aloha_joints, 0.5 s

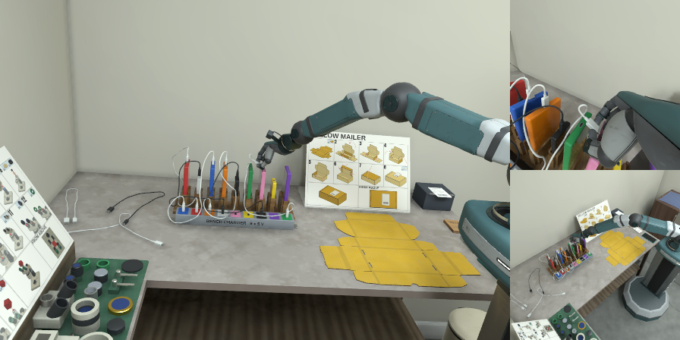R joints 55 73 52 8 40, 554 -643 173, 48 0 -88, 7 -100 4, 1, tips 18 35 108, 19 59 108, 7 44 68. Torso joints 767. Base. Camera 695 742 707, -9 -93 -37, -99 6 10
[0.957, 1.270, 0.901, 0.141, 0.701, 0.01, 0.018, 0.035, 0.108, 0.019, 0.059, 0.108, 0.007, 0.044, 0.068, 0.767, 0.000, 0.000, 0.000]

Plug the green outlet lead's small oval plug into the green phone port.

[0.956, 1.307, 0.844, 0.180, 0.649, 0.00, 0.019, 0.039, 0.106, 0.019, 0.054, 0.106, 0.007, 0.044, 0.067, 0.767, 0.000, 0.000, 0.000]
